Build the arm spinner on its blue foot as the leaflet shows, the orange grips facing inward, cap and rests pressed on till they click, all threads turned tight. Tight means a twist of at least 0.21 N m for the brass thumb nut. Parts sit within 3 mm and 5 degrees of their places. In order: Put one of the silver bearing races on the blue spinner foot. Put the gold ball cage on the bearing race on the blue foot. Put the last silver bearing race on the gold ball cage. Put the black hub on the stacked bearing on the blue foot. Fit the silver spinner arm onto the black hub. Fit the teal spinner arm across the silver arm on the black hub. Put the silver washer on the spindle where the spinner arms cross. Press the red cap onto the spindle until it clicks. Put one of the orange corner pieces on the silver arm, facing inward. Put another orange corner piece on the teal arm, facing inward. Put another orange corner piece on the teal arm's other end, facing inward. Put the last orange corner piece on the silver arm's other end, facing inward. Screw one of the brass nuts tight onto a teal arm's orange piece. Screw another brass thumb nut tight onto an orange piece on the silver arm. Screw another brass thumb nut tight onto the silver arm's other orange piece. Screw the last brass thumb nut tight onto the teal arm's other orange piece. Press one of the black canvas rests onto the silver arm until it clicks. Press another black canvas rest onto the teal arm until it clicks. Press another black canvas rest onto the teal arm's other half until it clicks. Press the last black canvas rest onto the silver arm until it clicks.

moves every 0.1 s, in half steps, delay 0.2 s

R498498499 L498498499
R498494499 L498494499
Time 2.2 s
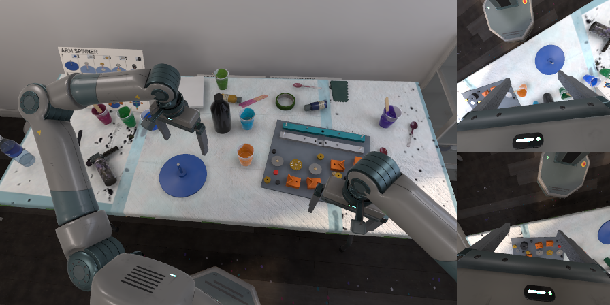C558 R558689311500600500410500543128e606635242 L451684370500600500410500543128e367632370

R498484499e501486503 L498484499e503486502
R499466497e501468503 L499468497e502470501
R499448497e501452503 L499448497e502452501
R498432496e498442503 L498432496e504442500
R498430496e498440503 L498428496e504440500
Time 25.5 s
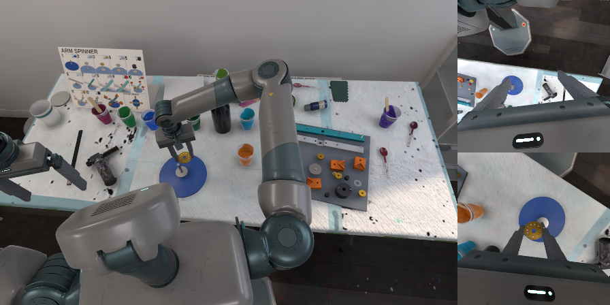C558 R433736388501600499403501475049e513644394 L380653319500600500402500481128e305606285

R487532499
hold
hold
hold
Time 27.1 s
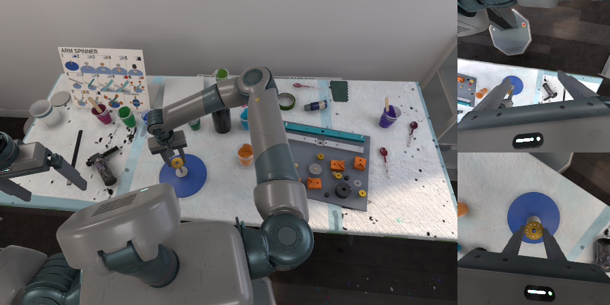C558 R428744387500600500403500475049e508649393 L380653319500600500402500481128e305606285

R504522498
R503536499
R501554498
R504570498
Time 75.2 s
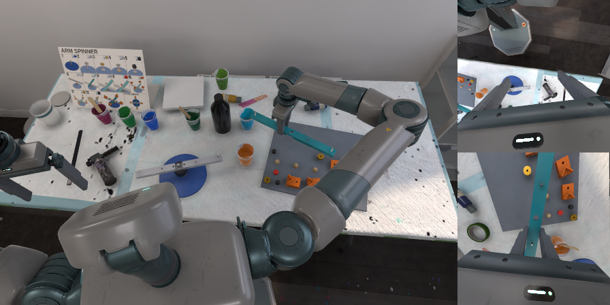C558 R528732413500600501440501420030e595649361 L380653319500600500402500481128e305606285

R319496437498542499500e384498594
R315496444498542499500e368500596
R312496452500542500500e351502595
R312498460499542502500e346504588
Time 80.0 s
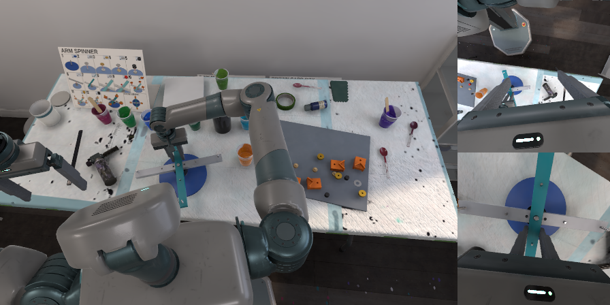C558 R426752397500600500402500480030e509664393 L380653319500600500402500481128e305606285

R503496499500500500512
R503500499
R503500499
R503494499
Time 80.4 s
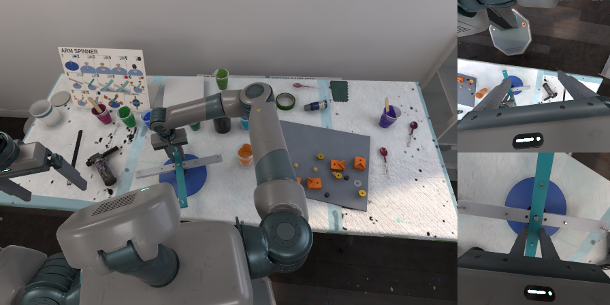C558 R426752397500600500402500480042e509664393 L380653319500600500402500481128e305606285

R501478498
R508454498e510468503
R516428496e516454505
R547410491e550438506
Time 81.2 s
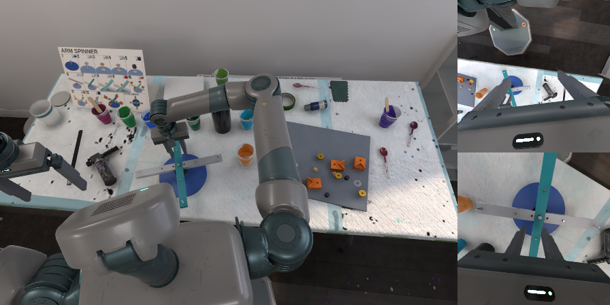C558 R434738396500600500402500480042e520653394 L380654319500600500402500481128e306606285

R686482473498502499500e679482464
R689492472e677488452
R690498471e681492438
R690500471
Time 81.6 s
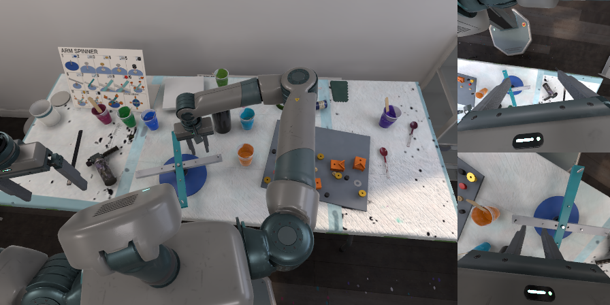C558 R460732392499600501402500480042e548649390 L380653319500600500402500481128e305606285

R690500471
R690500471498502499500
R690500471
R690498471e658504366
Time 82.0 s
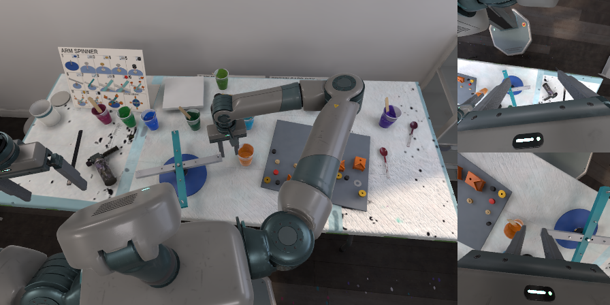C558 R489732389500600500402500481042e576649377 L380653319500600500402500481128e305606285

R687498471e648500356
R687498471
R687500471
R687500471501502498500
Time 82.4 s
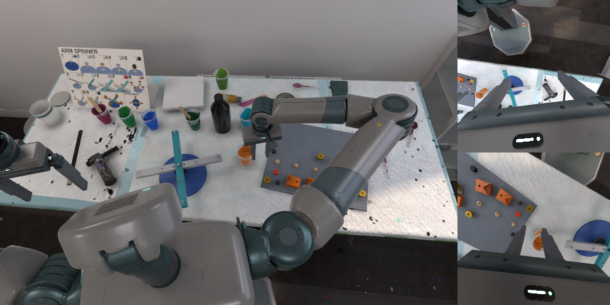C558 R518732385499600500402499481042e600649355 L380653319500600500402500481128e305606285

R687498471
R687498471
R687498471
R687500471499502497500
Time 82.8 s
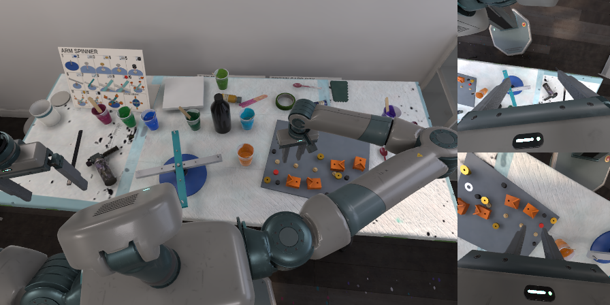C558 R543732382499600500402499482042e614651335 L380653319500600500402500481128e305606285

R687500471e533514359
R684508472e523518374
R682520471e516518391
R669546474e510516413
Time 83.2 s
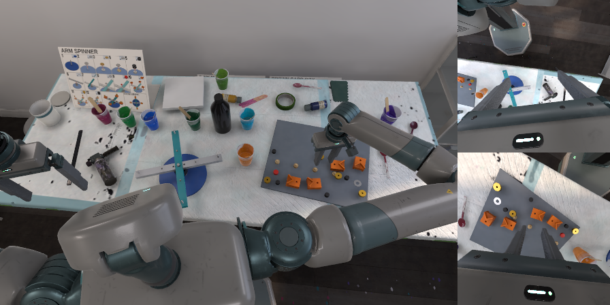C558 R576732378499600500402499483042e623654305 L380653319500600500402500481128e305606285

R653576477
R621602481
R585618486
R552618491
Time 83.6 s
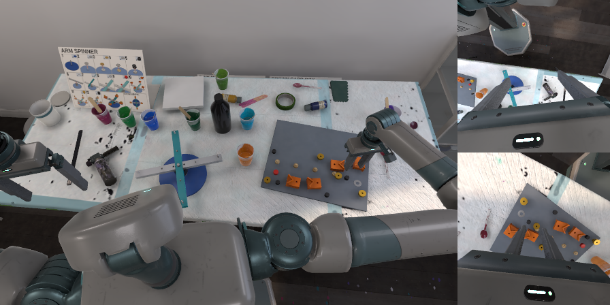C558 R599738374499600500401499483042e625656295 L380653319500600500402500481128e305606285

R525606496
R510584499
R502562497
R499540497
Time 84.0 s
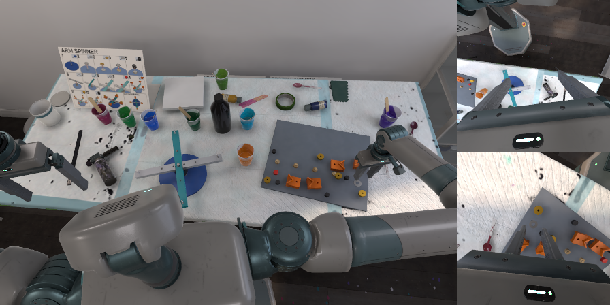C558 R610758373500600499401499483042e624655298 L380653319500600500402500481128e305606285

hold
hold
hold
hold
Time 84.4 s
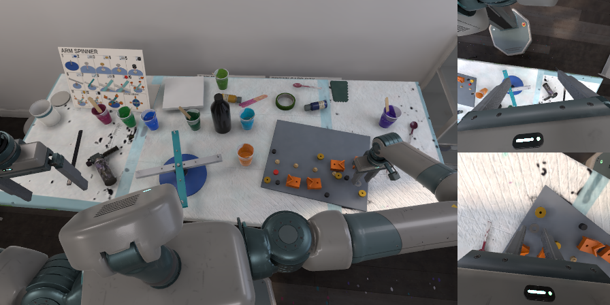C558 R611765373500600500401500483042e624655300 L380653319500600500402500481128e305606285

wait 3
R496498500
hold
hold
R497496498
hold
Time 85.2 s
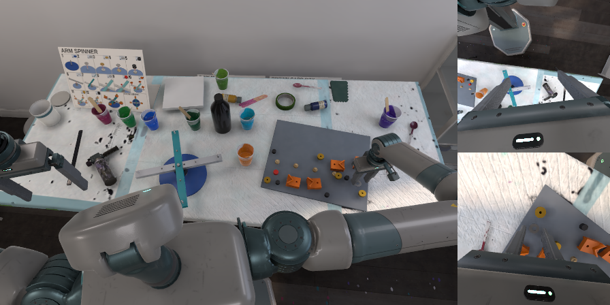C558 R610765373500600500401500483042e624655300 L380653319500600500402500481128e305606285

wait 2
R499510497500502500500
R499522497
R499528497
R500522500
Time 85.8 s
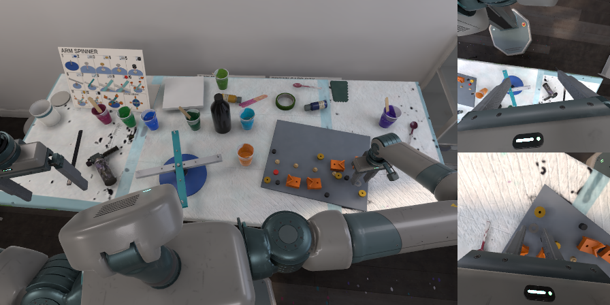C558 R610765373500600500401500483042e624655301 L380653319500600500402500481128e305606285

R498514499
R499506497
hold
hold
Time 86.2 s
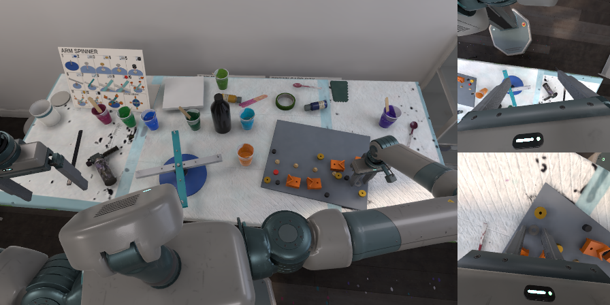C558 R610769373500600500401500484042e624655303 L380653319500600500402500481128e305606285

hold
hold
R499498497500500500484
hold
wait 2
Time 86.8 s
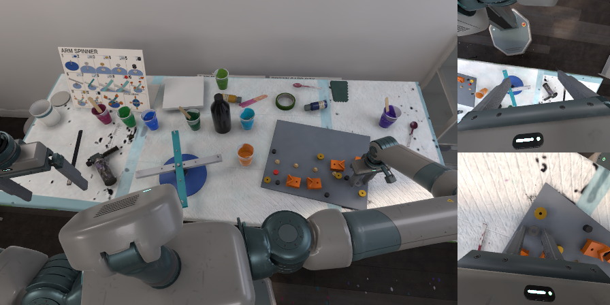C558 R610769373500600500401500484042e624655303 L380653319500600500402500481128e305606285

R498496499
R498486499
R498474499
R499466497
R499466497
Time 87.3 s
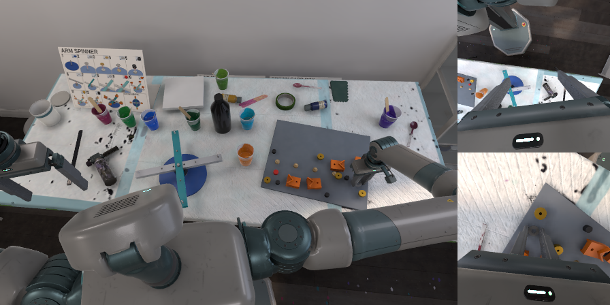C558 R610769373500600500401500484030e624655302 L380653319500600500402500481128e305606285

R499474497
R498484499
hold
hold
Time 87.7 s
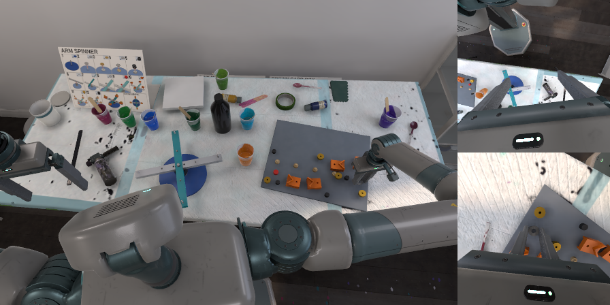C558 R610764373500600500401500484030e624655300 L380653319500600500402500481128e305606285

hold
R498474499e500506484
R494446499
R483406497
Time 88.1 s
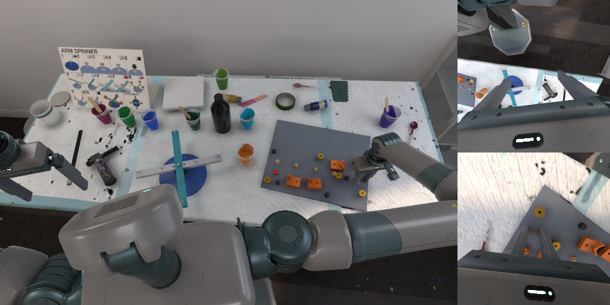C558 R610764373500600500401500484030e624655300 L380653319500600500402500481128e305606285

R466374494
R436360490
R404364485e502502478
R369390478e501502503
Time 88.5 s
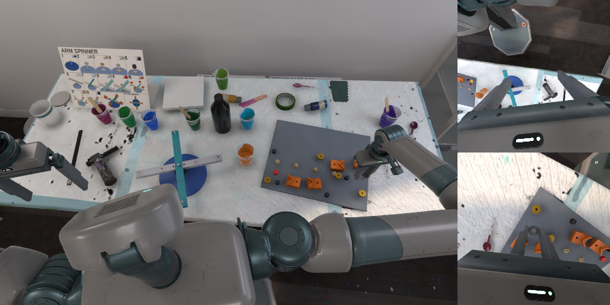C558 R606747373500600500401500484030e625655293 L381653319500600500402500481128e305606285

R345422475e498502531
R326454476
R318476478
R313490482499500502500
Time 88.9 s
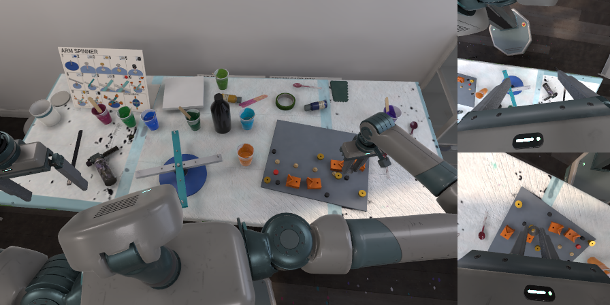C558 R585733370501600501401501484030e625656295 L380653319500600500402500481128e305606285

R311496490
R309498501
R311498513
R309500519e417480702 Le502500501
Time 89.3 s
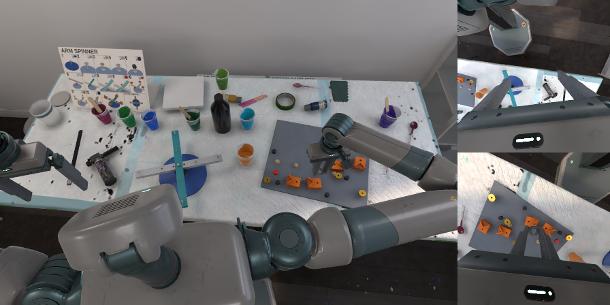C558 R557732368501600501401501484030e621653315 L380653319500600500402500481128e305606285

R310500522e400480704
R310500515e376482701
R310498511e362488690
R309500501e343494679
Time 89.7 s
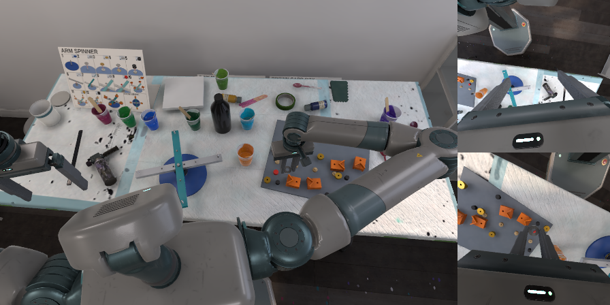C558 R528732372501600500401501484030e607650346 L380653319500600500402500481128e305606285

R310498494e329496663
R310498494e317498647
R313498498e312498628
R314500511
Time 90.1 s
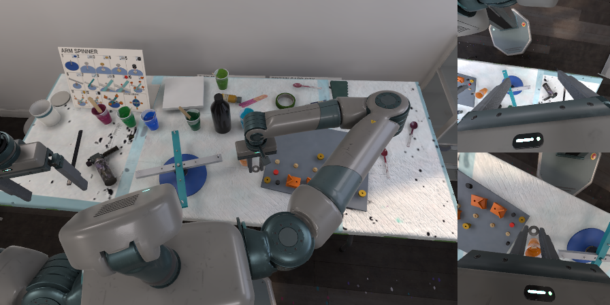C558 R499732372501600500401501484030e582649373 L380653319500600500402500481128e305606285

R316500524
R317498538
R320498544
R324502549e329510541
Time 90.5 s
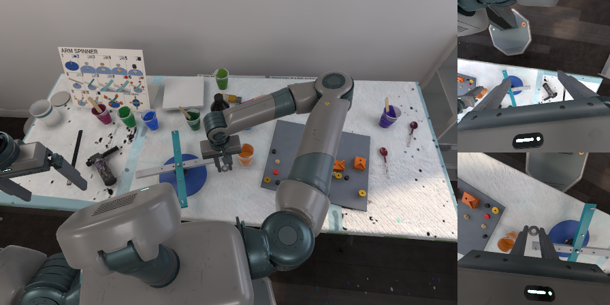C558 R471732375501600500401501484030e552649388 L380653319500600500402500481128e305606285

R330508551e335508528
R346518548
R365530543
R395542533
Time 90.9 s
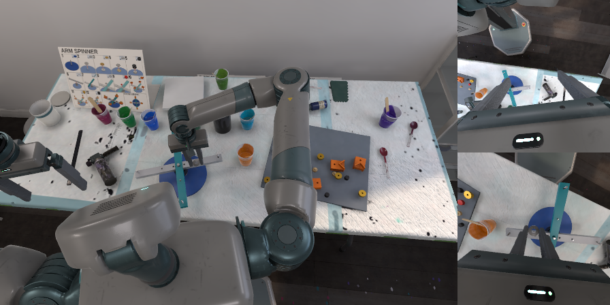C558 R444733382501600499401501484030e526651394 L380653319500600500402500481128e305606285

R425550525
R456550516
R479542511
R493528503
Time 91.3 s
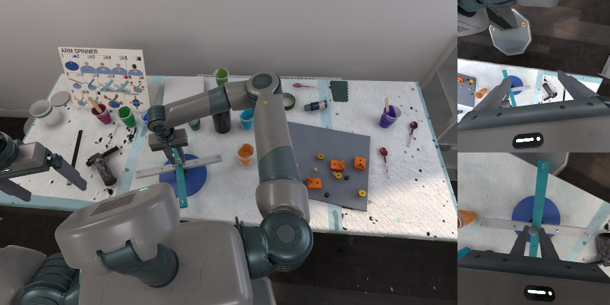C558 R429740387501600500401501484030e512656394 L380653319500600500402500481128e305606285

R499514502
hold
hold
hold
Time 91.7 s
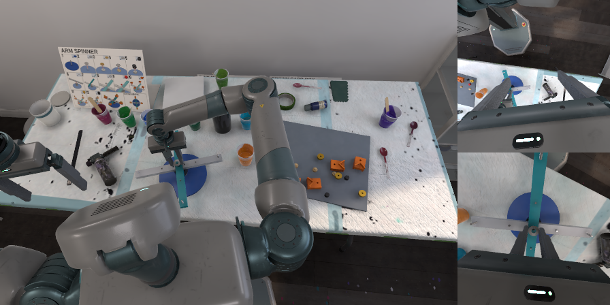C558 R428744387500600500401500484030e511658393 L380653319500600500402500481128e305606285

hold
hold
R505498499
R507500497
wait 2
R504498498
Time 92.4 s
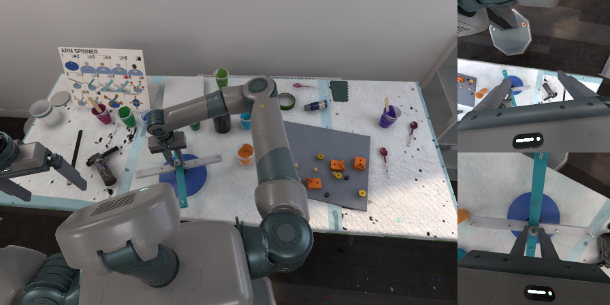C558 R428744387500600500401500484030e511659393 L380653319500600500402500481128e305606285

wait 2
R503504499
R503510499
R504514498
R502516497
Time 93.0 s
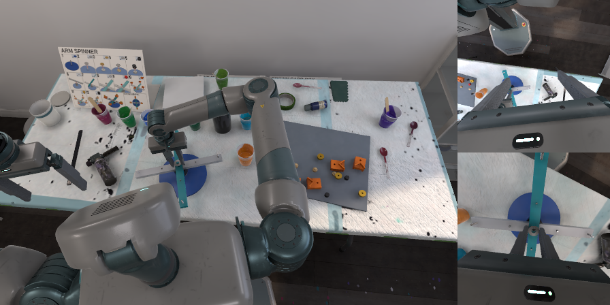C558 R428745387500600500401500484030e511659393 L380653319500600500402500481128e305606285

R501518498
R501518498
hold
R503506499
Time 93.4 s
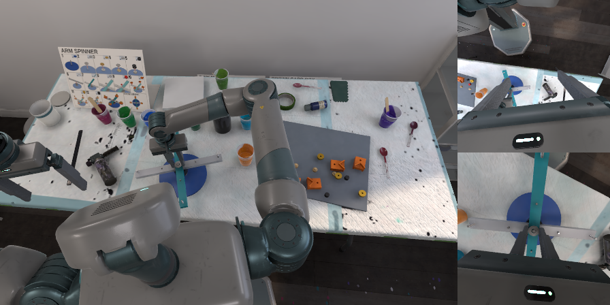C558 R428748387500600500401500484030e511661393 L380653319500600500402500481128e305606285

hold
hold
hold
R503498499500500500513
hold
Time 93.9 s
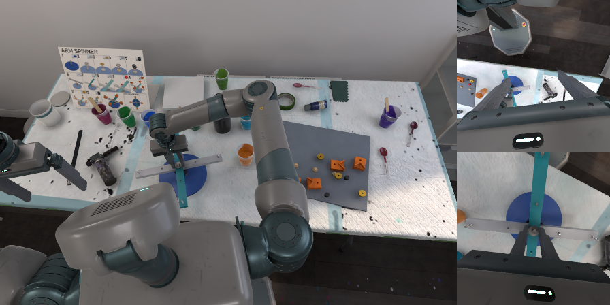C558 R428749387500600500401500484030e511662393 L380653319500600500402500481128e305606285

hold
hold
R502492497
R502480497
R507462497
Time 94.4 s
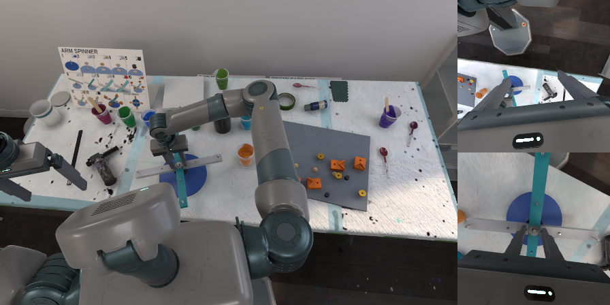C558 R428749387500600500401500484043e511662393 L380653319500600500402500481128e305606285

R517440499e519458504
R545426499500496500493
R585422497500492500500
R625432497500484500500
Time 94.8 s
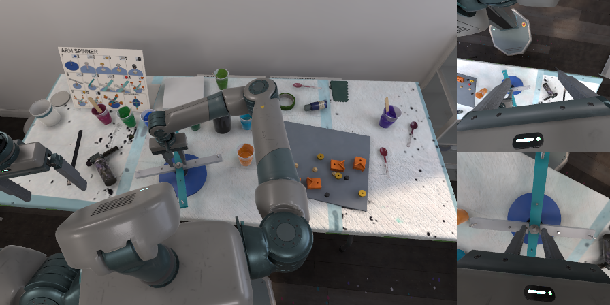C558 R430743387500600500401500484042e513657394 L380653319500600500402500481128e305606285

R655450497500476500500
R670470496500470500500e663476476
R677484496498466499500e668482465
R677492496498464499500e667486453
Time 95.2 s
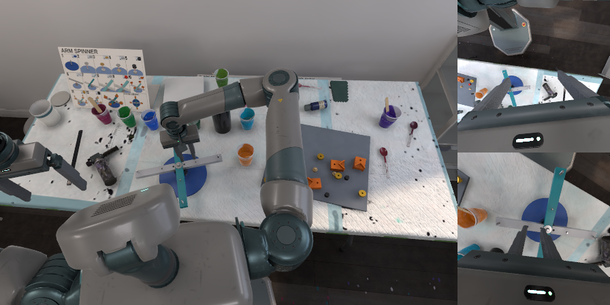C558 R448733387500600501403500475036e535650393 L380653319500600500402500481128e306606285

R680498495498464499500e676492439
R680498495498464499500
R680500495499464497500
R680500495499464497500
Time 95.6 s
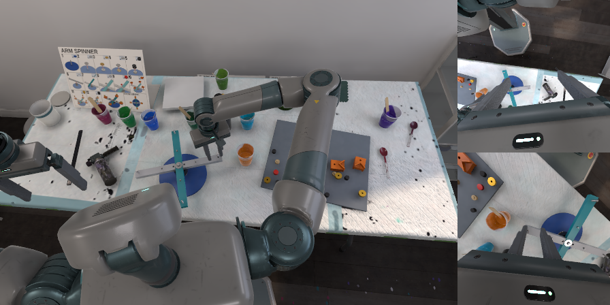C558 R475732387499600500409499458036e562648384 L380653319500600500402500481128e305605285

R680500495501464498500
R677504496500464500500
R674516494500464500500
R652546495499466497500
